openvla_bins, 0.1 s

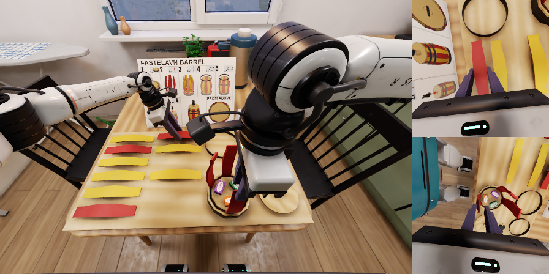R 74 110 333, -1 66 75, -2 -75 66, 24. L -119 -14 670, 34 61 71, 3 75 -66, 38. Base. Head 0 49. Camera 538, 0 -66 -75

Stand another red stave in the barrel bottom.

122 119 125 132 119 124 60 126 125 115 127 138 126 55 128 128 128 128 128
